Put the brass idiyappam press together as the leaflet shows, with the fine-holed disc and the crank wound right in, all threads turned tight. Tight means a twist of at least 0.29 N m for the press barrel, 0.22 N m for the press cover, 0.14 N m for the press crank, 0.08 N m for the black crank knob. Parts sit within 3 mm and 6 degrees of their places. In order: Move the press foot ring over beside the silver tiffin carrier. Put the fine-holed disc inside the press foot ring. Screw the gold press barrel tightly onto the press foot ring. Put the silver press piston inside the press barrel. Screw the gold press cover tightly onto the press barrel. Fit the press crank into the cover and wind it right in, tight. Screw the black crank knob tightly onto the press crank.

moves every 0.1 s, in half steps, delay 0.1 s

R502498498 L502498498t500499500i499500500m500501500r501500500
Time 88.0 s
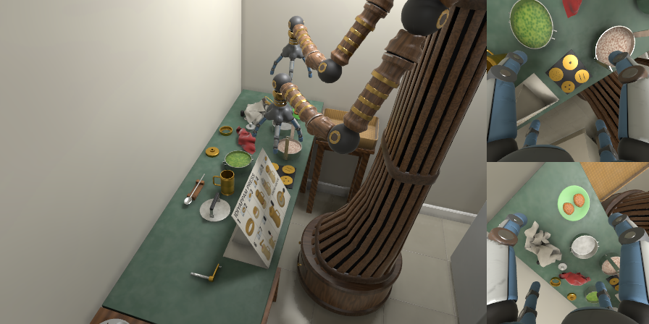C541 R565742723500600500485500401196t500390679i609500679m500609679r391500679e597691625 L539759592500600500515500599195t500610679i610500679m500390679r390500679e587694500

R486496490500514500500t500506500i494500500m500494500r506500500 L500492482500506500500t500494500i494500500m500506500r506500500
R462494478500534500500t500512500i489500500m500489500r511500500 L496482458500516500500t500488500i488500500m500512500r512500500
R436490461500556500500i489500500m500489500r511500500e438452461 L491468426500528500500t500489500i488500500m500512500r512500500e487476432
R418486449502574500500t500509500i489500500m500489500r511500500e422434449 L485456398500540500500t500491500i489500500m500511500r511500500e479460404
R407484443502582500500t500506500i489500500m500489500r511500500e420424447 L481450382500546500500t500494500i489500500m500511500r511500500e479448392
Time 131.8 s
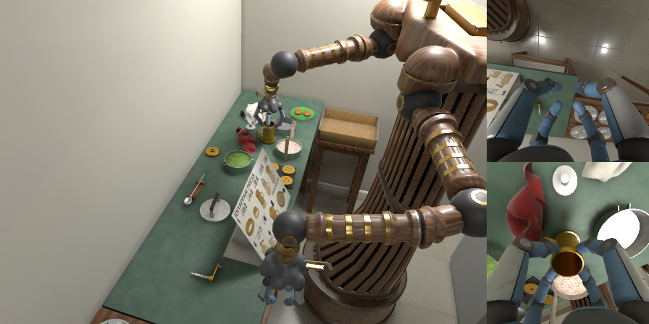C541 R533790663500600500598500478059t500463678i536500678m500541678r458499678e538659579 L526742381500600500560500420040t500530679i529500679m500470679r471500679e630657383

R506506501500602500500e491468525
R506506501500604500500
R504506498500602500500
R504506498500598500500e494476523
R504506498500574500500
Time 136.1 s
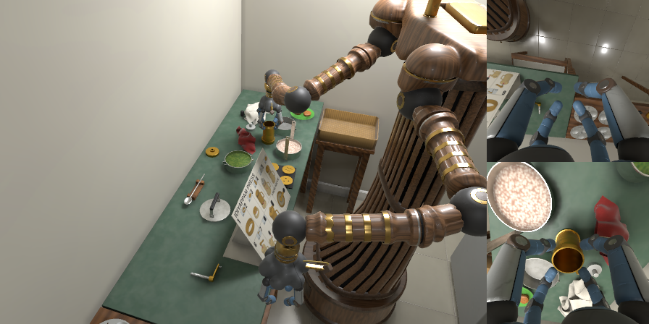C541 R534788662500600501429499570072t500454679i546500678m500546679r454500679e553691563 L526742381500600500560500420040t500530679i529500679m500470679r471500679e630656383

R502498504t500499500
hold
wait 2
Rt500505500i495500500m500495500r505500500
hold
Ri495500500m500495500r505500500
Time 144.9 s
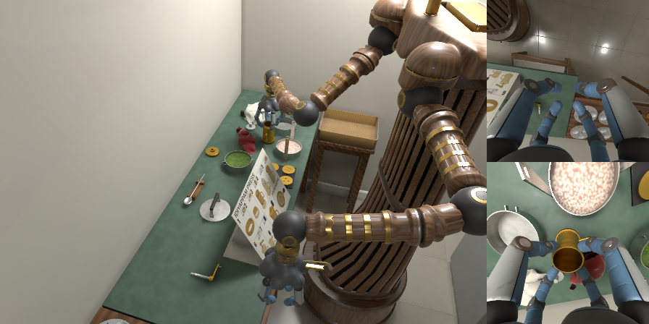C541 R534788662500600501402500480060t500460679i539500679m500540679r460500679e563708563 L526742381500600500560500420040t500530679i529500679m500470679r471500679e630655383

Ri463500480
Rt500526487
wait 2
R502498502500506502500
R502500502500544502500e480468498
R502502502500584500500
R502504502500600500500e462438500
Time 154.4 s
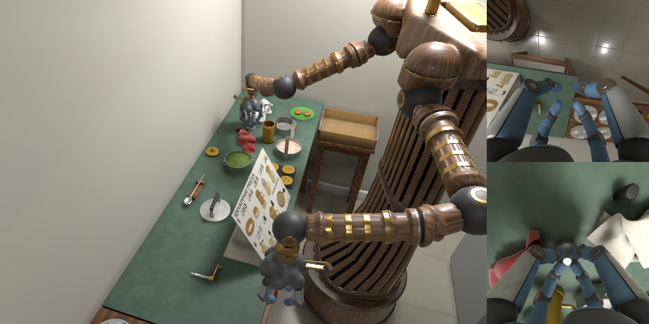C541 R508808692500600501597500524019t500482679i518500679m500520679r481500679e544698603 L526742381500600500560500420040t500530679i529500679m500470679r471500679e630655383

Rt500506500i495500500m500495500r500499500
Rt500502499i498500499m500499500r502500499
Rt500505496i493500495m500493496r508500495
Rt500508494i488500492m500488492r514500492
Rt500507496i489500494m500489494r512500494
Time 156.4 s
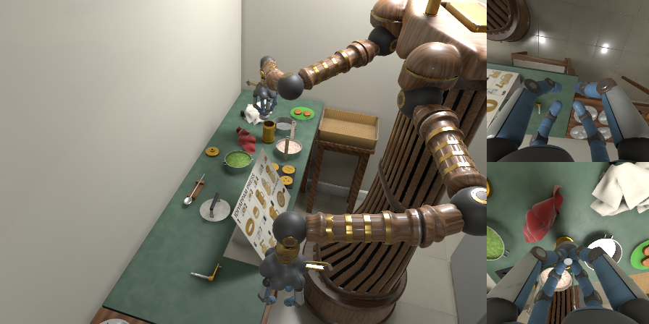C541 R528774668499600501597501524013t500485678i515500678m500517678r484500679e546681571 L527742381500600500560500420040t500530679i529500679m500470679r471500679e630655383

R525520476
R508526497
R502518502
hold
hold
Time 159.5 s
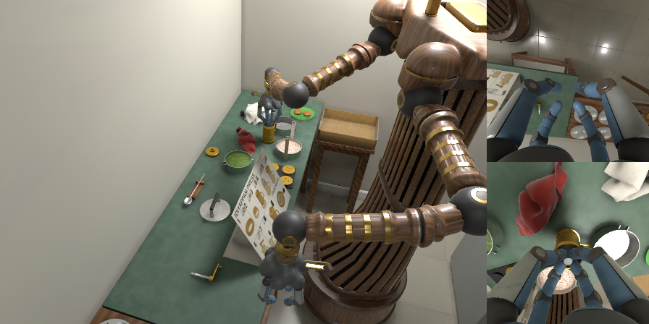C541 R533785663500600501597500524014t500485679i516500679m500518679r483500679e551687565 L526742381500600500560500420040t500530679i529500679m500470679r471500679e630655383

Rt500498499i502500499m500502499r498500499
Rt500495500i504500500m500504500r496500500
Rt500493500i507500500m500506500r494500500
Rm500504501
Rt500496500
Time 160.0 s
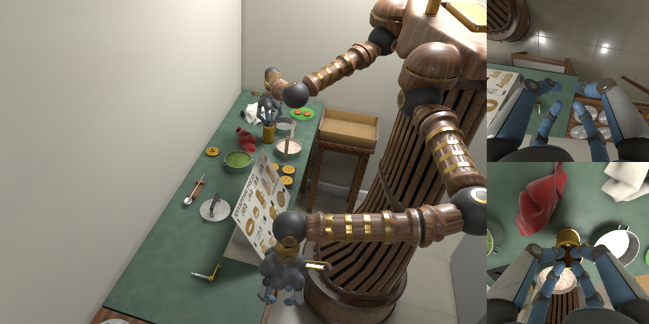C541 R533785663500600501597500524023t500479679i520500678m500522678r479500679e551687565 L526742381500600500560500420040t500530679i529500679m500470679r471500679e630655383

Rr498500500
R502498502
R502494502
R502476502
R502456500
R504440500
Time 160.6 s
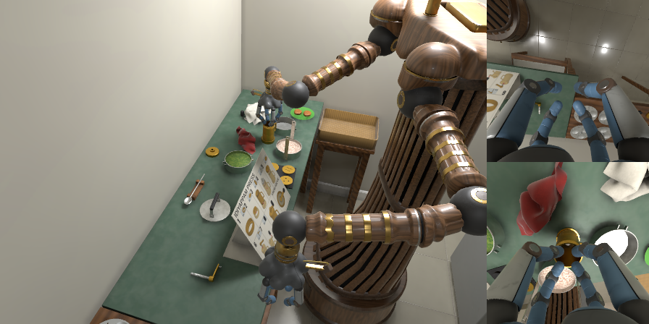C541 R533784663500600501597500524030t500475679i524500678m500524679r475500679e551686564 L526742381500600500560500420040t500530679i529500679m500470679r471500679e630655383

R504432502e491458493
R502440502
R502460502
R504480502
R502490502
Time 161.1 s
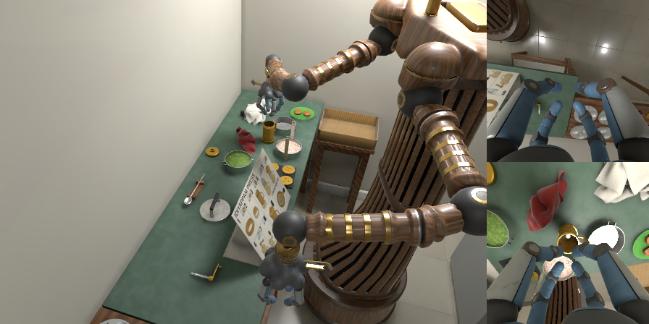C541 R533769663500600501597500524030t500475679i524500678m500524679r475500679e549677562 L526742381500600500560500420040t500530679i529500679m500470679r471500679e630655383

hold
R502498502
hold
hold
R483506494500476500500t500499500i502500500m500502500r499500500
R461514484500448500500t500493500i508500500m500507500r493500500
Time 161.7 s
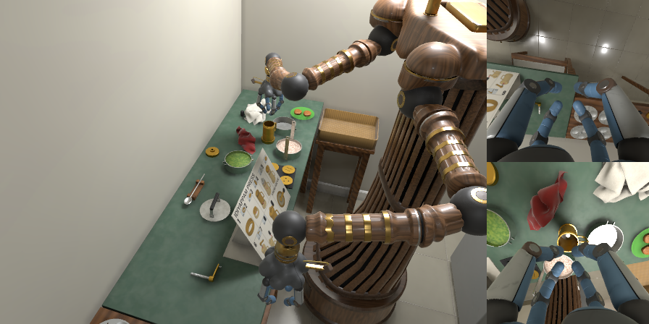C541 R533767663500600501597500524030t500475679i524500678m500524679r475500679e549676562 L526742381500600500560500420040t500530679i529500679m500470679r471500679e630655383

R448520479500430500500t500487500i513500500m500513500r487500500
R442522476500422500500t500483500i517500500m500517500r483500500
R438522476498418500500t500482500i519500500m500519500r481500500e513530495
R438522474498416502500t500482500i519500500m500519500r481500500e510526499
R438520476500416502500i514500500m500514500r486500500e512532501
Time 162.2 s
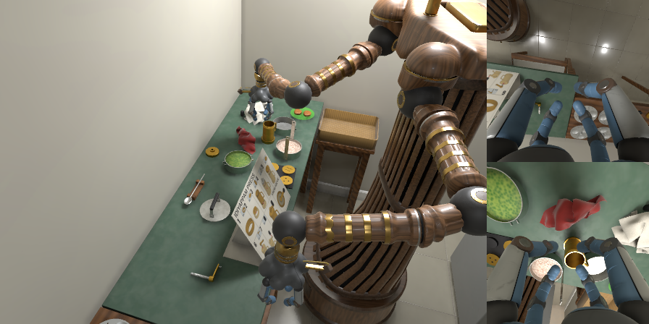C541 R519772656501600500563499577063t500458679i541500678m500540679r459500678e553685560 L526742381500600500560500420040t500530679i529500679m500470679r471500679e630655383

R438522474500416502500e514534501
R440522474500418502500m500504500e509532507
R438522474500418502500e507530511
R438520476500416502500e504530517
R438522476498416502500e504528519
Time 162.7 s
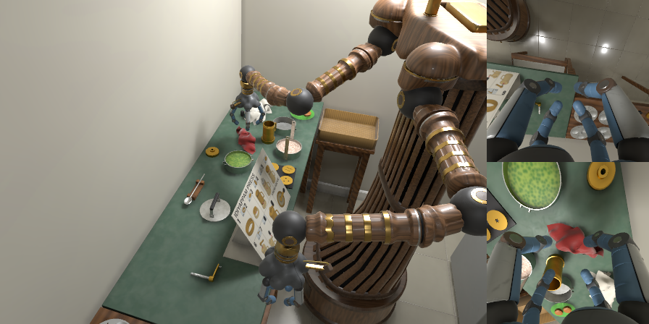C541 R501778649501600501488499599089t500446679i554500678m500554679r446500679e556693562 L526742381500600500560500420040t500530679i529500679m500470679r471500679e630655383

R438522476498418502500e502526522
R438522476500418502500e500524524
R438520476500418502500e497520526
R440520474500418502500e495518528
R438520474500416502500e491514533
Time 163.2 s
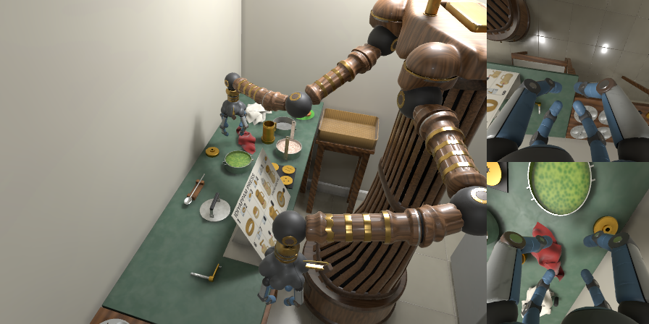C541 R483784641501600501421500561090t500446679i554500678m500555679r446500679e556700568 L526742381500600500560500420040t500530679i529500679m500470679r471500679e630655383

R438522476500416502500e488512539
R438520476498418502500e486508543
R440522476498418502500e485506545
R448530479500426502500e485506547
R459538484500436504500e485508545
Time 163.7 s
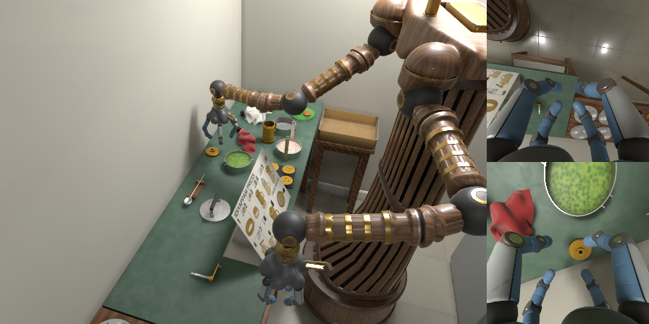C541 R466791634501600500401501486090t500446679i554500678m500555679r446500679e552703579 L526742381500600500560500420040t500530679i529500679m500470679r471500679e630655383

R479536492498458504500
R494530499498480502500
R500516504500494502500
R504506502
R504502500500500502500
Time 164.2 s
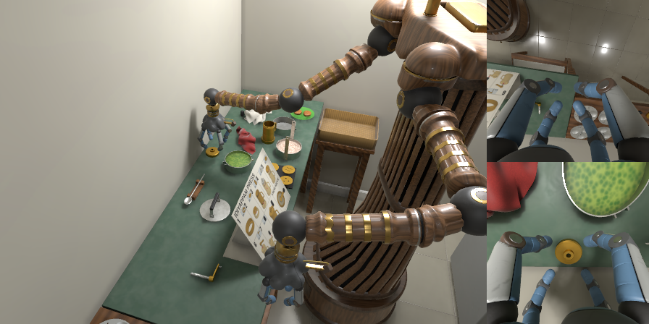C541 R460799631501600500412501453090t500446679i554500678m500555679r446500679e551705586 L526742381500600500560500420040t500530679i529500679m500470679r471500679e630655383

hold
R502498502
hold
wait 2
R492518503e490510521
R481538506e483508545
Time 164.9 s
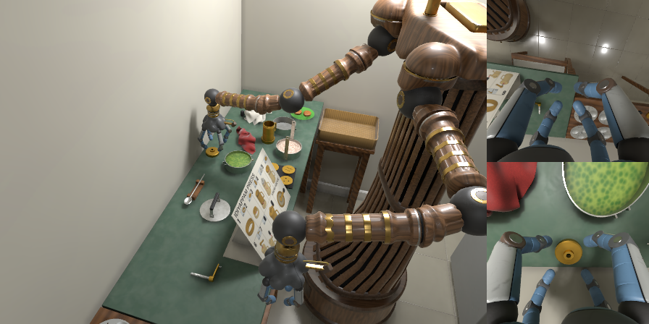C541 R460800631500600500412500453090t500446679i554500678m500555679r446500679e551706586 L526742381500600500560500420040t500530679i529500679m500470679r471500679e630655383

R485548509
R491544505
R500540502
R502526502
R504512500
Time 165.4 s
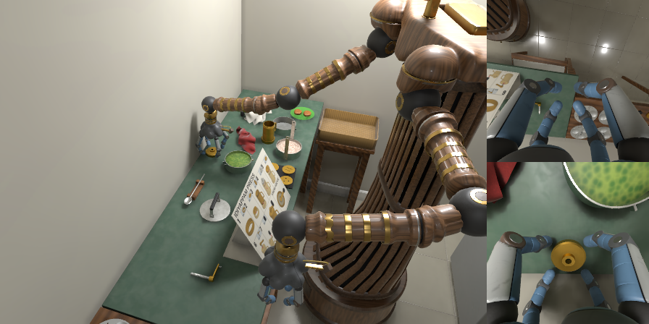C541 R456812632501600500412501453090t500446679i554500678m500555679r446500679e549708597 L526742381500600500560500420040t500530679i529500679m500470679r471500679e631656383

R504504500
hold
hold
hold
hold
hold
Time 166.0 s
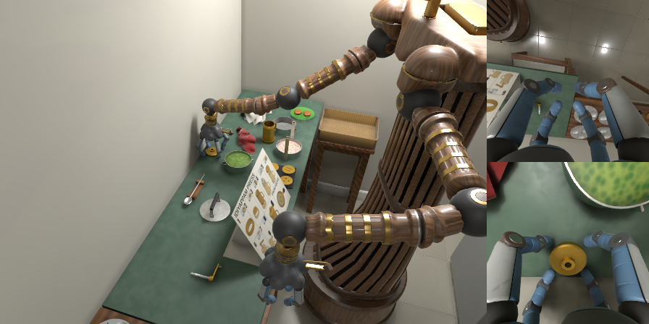C541 R456814632500600500412500453090t500446679i554500678m500555679r446500679e549709598 L526742381500600500560500420040t500530679i529500679m500470679r471500679e631656383

R504496502
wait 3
Rt500504500i496500500m500495500r504500500
hold
Rt500504500m500495500r504500500
Rt500504500i496500500m500495500r504500500
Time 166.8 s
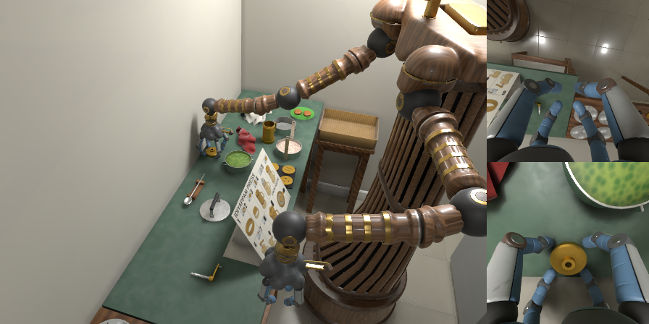C541 R456813632500600500412500453083t500449679i551500678m500551679r449500679e549709597 L526742381500600500560500420040t500530679i529500679m500470679r471500679e631656383

Rt500504500i496500500m500495500r504500500
Rt500504500m500499500r504500500
Rt500504501i496500501m500501500r504500501
Rt500504500i496500500r499500500
R504498500t500505500i496500500r499500500
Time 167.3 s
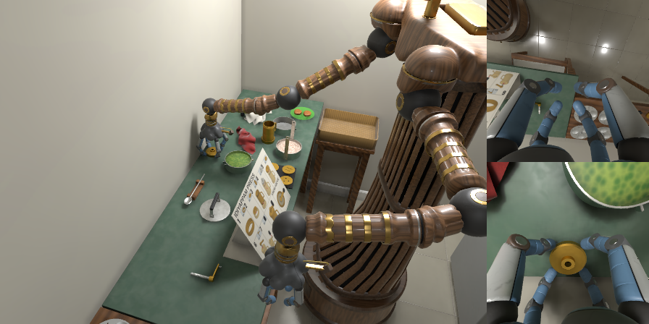C541 R456813632500600500412500453075t500455679i547500679m500549679r453500679e549709597 L526742381500600500560500420040t500530679i529500679m500470679r471500679e631656383

Rt500506500i495500500
Rt500501500i495500500
Rt500506498i490500497m500488497r511500497
Rt500513494i480500492m500476492r523500493
Rt500520491i472500487m500468488r531500488
Rm500470488
hold
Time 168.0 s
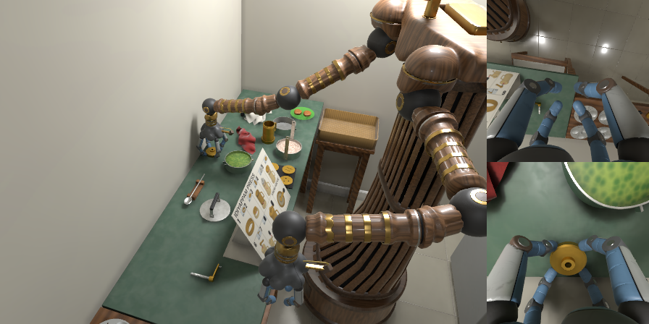C541 R456814632500600500412500453069t500459678i542500678m500547679r454500678e549709597 L526742381500600500560500420040t500530679i529500679m500470679r471500679e631656383

hold
R508468499
R516436498500498500500
R527404495500496500500e509484429
R539386496500494500500e512480423
R558394506500486500500e519490430
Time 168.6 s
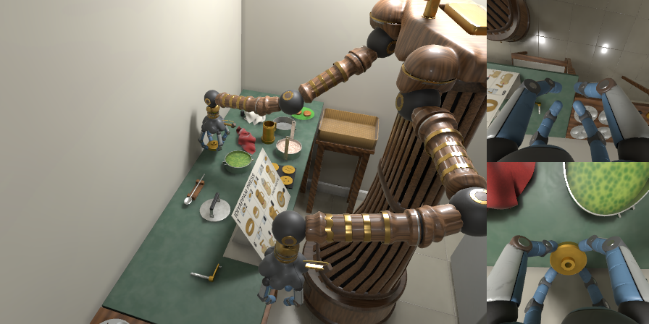C541 R460798631499600500413499451069t500459678i542500678m500547679r454500678e551708586 L526742381500600500560500420040t500530679i529500679m500470679r471500679e631656383

R580418522500476498500e528508443
R600446540500466496500e534526459
R615470554500460496500e541542474
R622482561500460498500e546552487
R624486561500460498500e545554497
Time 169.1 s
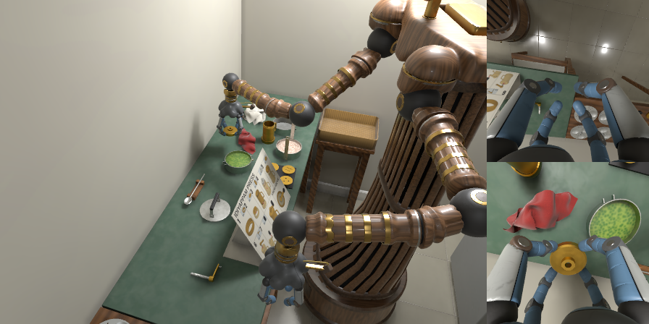C541 R485782640499600500430499429069t500459678i542500678m500547679r454500678e561712570 L526742381500600500560500420040t500530679i529500679m500470679r471500679e631656383

R624486561500458496500e544554506
R624486561500458496500e537546510
R622486561500458498500e515512495
R622486561498458498500e503498492
R613494554498462496500e513518507
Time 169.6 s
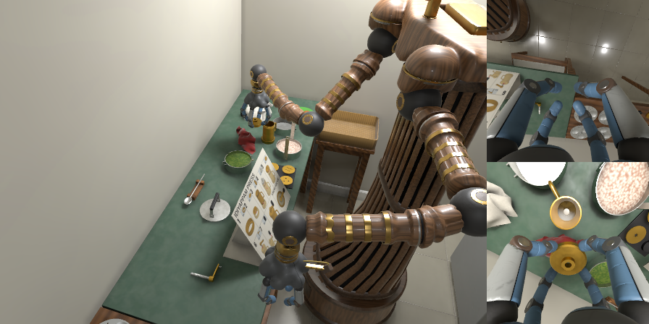C541 R517778656498600500463500407069t500459678i542500678m500547679r454500678e572724569 L527742381500600500560500420040t500530679i529500679m500470679r471500679e630656383

R596506548500468496500e526538521
R563518533500478498500e524534517
R527526515
R508524503
R500512500
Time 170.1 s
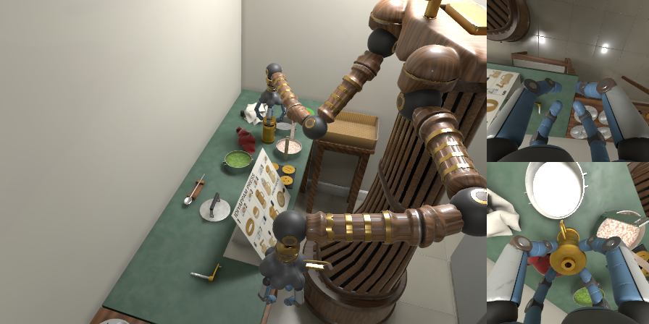C541 R534782664499600500482500402069t500459678i542500678m500547679r454500678e577731572 L527742381500600500560500420040t500530679i529500679m500470679r471500679e630656383

hold
hold
hold
hold
R504500502
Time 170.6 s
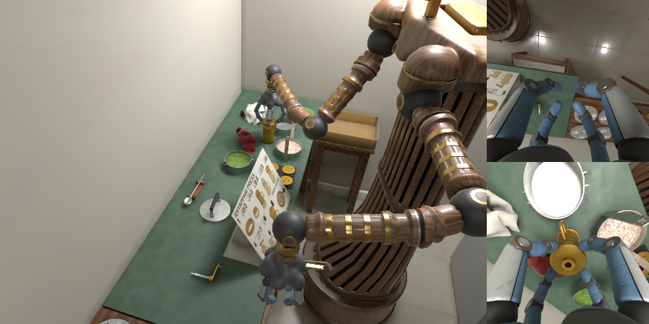C541 R534783664500600500482500402069t500459678i542500678m500547679r454500678e578731572 L526742381500600500560500420040t500530679i529500679m500470679r471500679e630656383

R502500502
hold
Ri473499488m501470488r529501488
hold
hold
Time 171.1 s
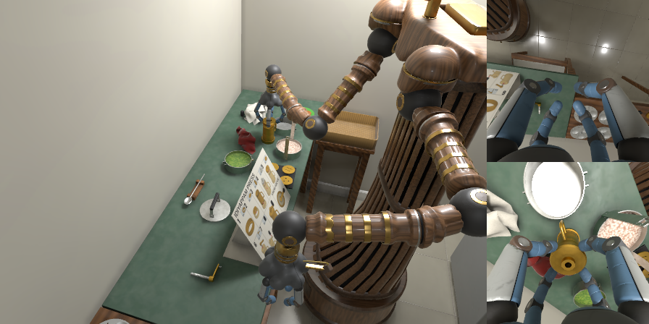C541 R534783664500600500482500402069t500459678i542500678m500547679r454500678e578731572 L526742381500600500560500420040t500530679i529500679m500470679r471500679e630656383

R502500502
R502504500
R502508500500496500500
R502512500500482500500
R504514502500468500500
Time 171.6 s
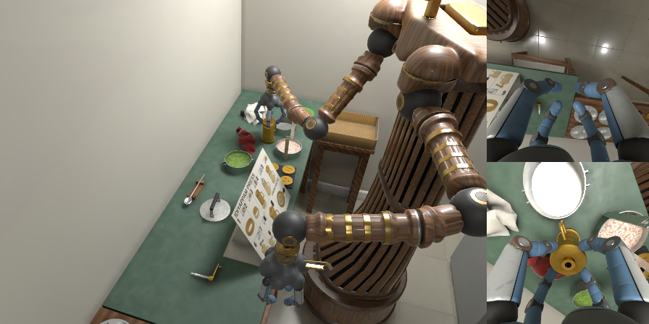C541 R534784664500600500485500401069t500459678i542499678m501547679r454501678e578732572 L526742381500600500560500420040t500530679i529500679m500470679r471500679e630656383

R504510502500464500500
R502508502500464500500
R502508502500464500500
R502510502500468500500
R502510504498480500500
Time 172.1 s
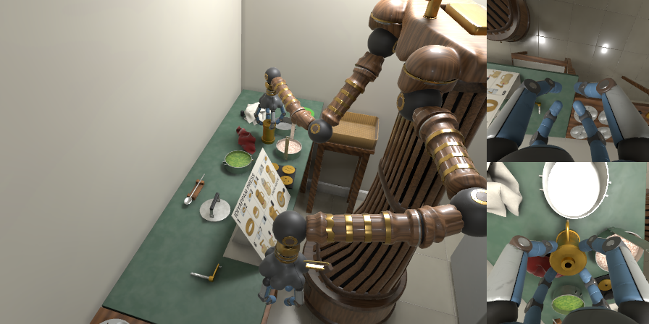C541 R534786664500600501515501401069t500459678i542500678m500547678r454500678e585739576 L527742381500600500560500420040t500530679i529500679m500470679r471500679e630656383

R502508502
R502508502
R502508502500500500500
hold
hold
R504508502500546500500t500520491i471498486m501468487r532502487e480474476
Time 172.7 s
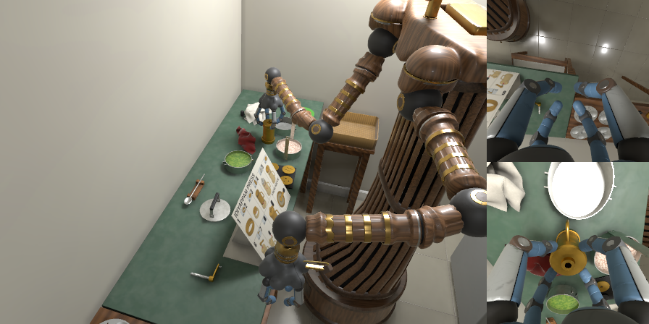C541 R534787664500600500523500403069t500459678i542500678m499547678r454500678e586740577 L526742381500600500560500420040t500530679i529500679m500470679r471500679e630656383

R504508500500594500500t500522490i469498485m502466485r534502485e456448457
R506508499500612500500i468499485m500465485e449436452
R506508499500614498500i468500485m499465485e448432458
R504508498500614498500e449430465
R504508496500612500500e453432469
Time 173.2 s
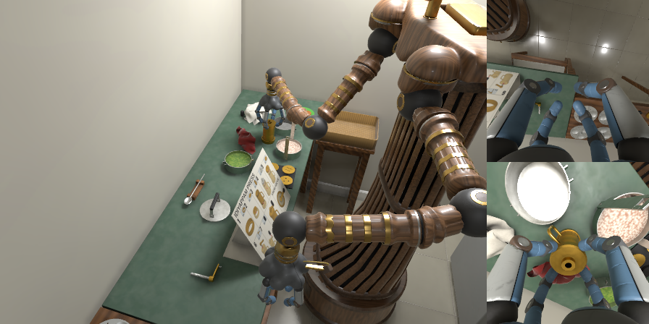C541 R534787663499600500449500414069t500459678i542499678m502547678r454501678e575727569 L526742381500600500560500420040t500530679i529500679m500470679r471500679e630656383

R504508496500610500500e456432473
R502508496498608500500e458432480
R500508496498608500500e459432486
R500508496500606500500i467501484m498465485r533499485e463434488
R500508496500604500500e467438493
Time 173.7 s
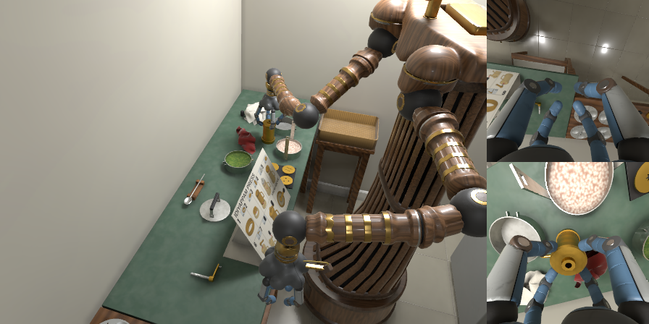C541 R535787663499600500400499499068t500459678i542499678m501547678r454501678e563709563 L526742381500600500560500420040t500530679i529500679m500470679r471500679e630656383

R498508498498604500500e466440499
R498508500498606500500e468442503
R498508500500606500500e472444503
R498508500500604500500e471442507
R498508502498604500500e473446509
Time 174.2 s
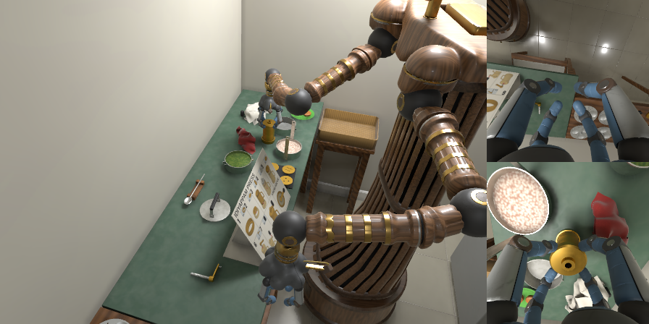C541 R534787662500600500435500576068t500459678i542500678m500547678r454500678e553692563 L526742381500600500560500420040t500530679i529500679m500470679r471500679e630656383

R498508502498604500500e474448513
R498508502500602500500e476450514
R498508502500600502500e478450514
R500508504500600502500
R500508504500600500500
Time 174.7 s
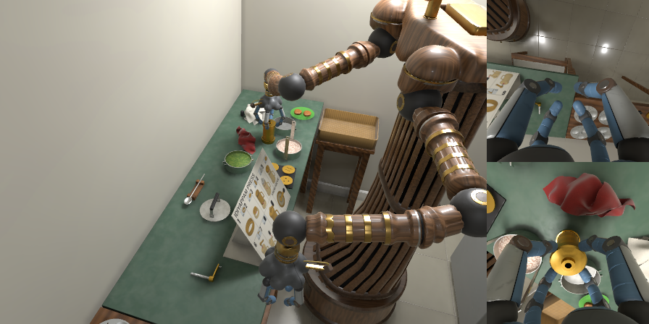C541 R533787662500600500534500594069t500459678i542500678m500547678r454500678e546678568 L526742381500600500560500420040t500530679i529500679m500470679r471500679e630656383

R500506504500600500500e484462518
R500506504500600502500
R502508504500600502500e486464521
R502506504500600500500e486462523
R502506504500600500500
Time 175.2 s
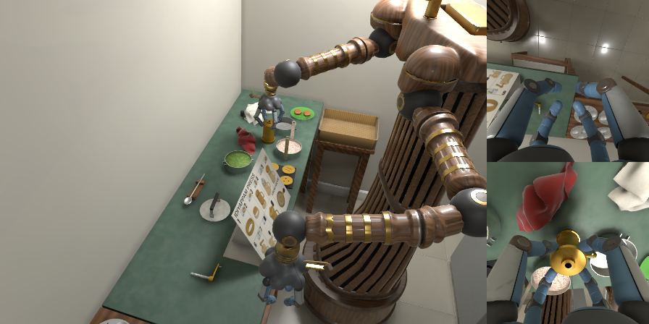C541 R533787663500600500596500528069t500459678i542500678m500547678r454500678e541667573 L526742381500600500560500420040t500530679i529500679m500470679r471500679e630656383

R504508504500600500500e490470519
R504506504500600500500e490468521
R504506504500600500500e489466525
R506506503500600500500
R506508503500600500500e492470519
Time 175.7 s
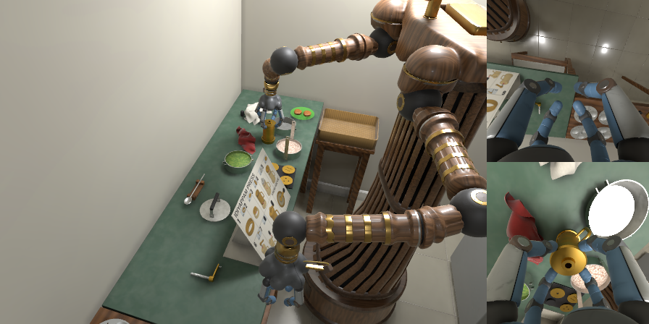C541 R533787664500600500580500440069t500459678i542500678m500547678r454501678e538657580 L526742381500600500560500420040t500530679i529500679m500470679r471500679e630656383

R506506503500600500500e492474519
R506506501500596500500
R504508500500562500500e497486514
R502506502500524500500
R502506502
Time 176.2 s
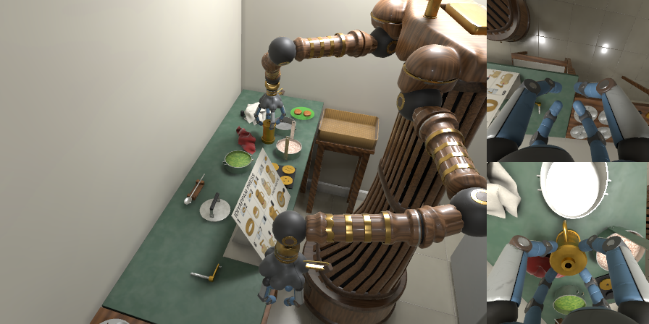C541 R534787664499600500510500401068t500459678i542500678m500547678r454501678e536650586 L526742381500600500560500420040t500530679i529500679m500470679r471500679e630656383

hold
Rt500518493i474501489m499471489r527499490
R502504502t500507498i490500497m500489497r511500497
R502500502t500499500i500500501m500500501r500500501
R502498500t500499500i501500500m500501500r499500500
R500498500t500498500i501500500m500501500r499500500
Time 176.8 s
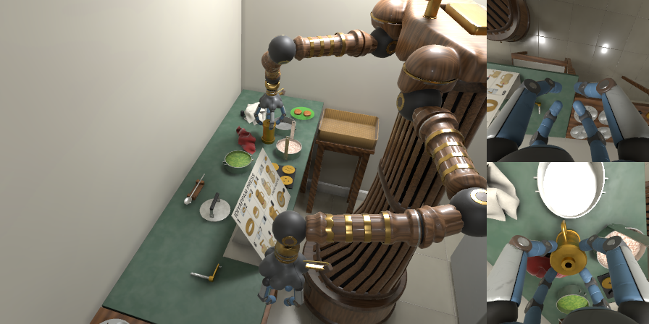C541 R534787664500600500508500400072t500458678i543500679m500549679r453501679e536649586 L526742381500600500560500420040t500530679i529500679m500470679r471500679e630656383

R500498498t500498499i501500499m500502499r498500499
R500498496500496500500t500495500i505500500m500504500r496500500
R500498498500464500500t500493500i506500500r495500500
R502498500500426500500t500493500i507500500m499502500r497500500e504522478
R502500500500406500500t500496500i503500500m499499500r500500501
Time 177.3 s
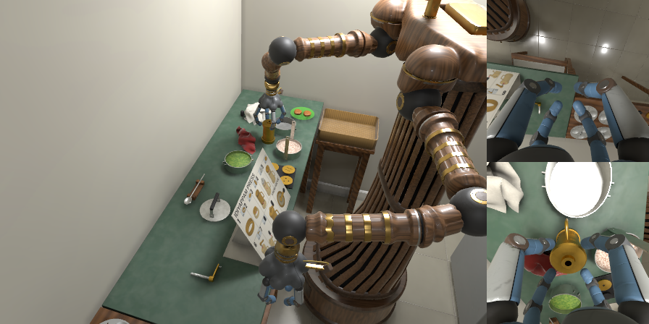C541 R534786663500600500527500404082t500451678i549500679m501553679r448500678e537649584 L526742381500600500560500420040t500530679i529500679m500470679r471500679e630656383

R502500502500404500500e506528477
R504502502500404500500
R502498502500404500500t500500501m500499500
R502498502500404502500e511530475
R504502502500402500500
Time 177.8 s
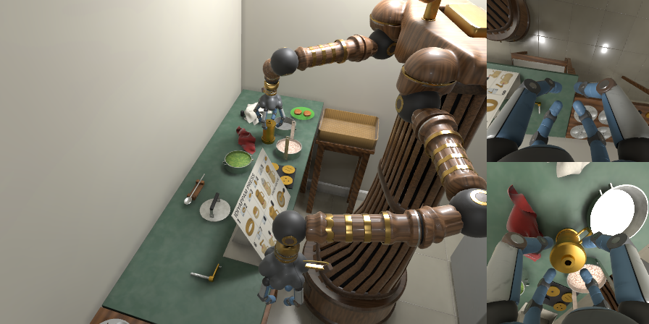C541 R533786663500600500593500463084t500448679i551500678m500551679r449500679e539658577 L526742381500600500560500420040t500530679i529500679m500470679r471500679e631657383

R504502502500402500500e510532483
R502502502500404500500
R502498502500404500500
R502500502500404500500
R502500500498402502500e516542482
